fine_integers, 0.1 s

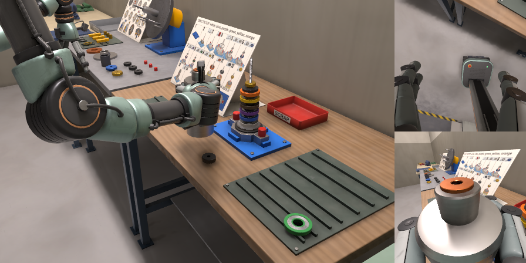R 543 -239 191, 71 68 -15, 69 -72 0, 42, tips 0 -31 146, 12 30 148, -12 27 148. L 459 258 180, 0 0 -100, 0 -100 0, 126, tips 0 75 145, 12 -74 147, -12 -74 147. Base. Camera -168 -852 550, 66 58 -48, 64 -76 -3
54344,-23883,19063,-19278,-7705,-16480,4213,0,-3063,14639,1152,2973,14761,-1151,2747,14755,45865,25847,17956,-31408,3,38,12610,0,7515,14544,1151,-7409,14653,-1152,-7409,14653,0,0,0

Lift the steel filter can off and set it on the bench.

54249,-23873,15617,-19488,-7779,-16318,2769,0,0,13619,1151,1444,14631,-1151,1191,14533,45793,25890,17973,-31422,2,17,12610,0,7515,14544,1151,-7410,14652,-1151,-7410,14652,-2,2,0
